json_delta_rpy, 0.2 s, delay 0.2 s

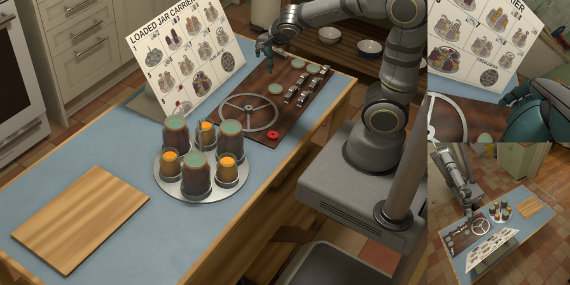R 442 -81 988, 0 0 -100, 83 -56 0, 49, tips 12 -2 105, 12 81 105, 5 36 62. Base. Camera -148 986 1816, 42 -59 -69, -81 -59 0

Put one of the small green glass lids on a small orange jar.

{"arm": {"position": {"x": 3.0, "y": -23.2, "z": -40.3}, "rotation": {"roll": -0.2, "pitch": -0.3, "yaw": -2.6}}}
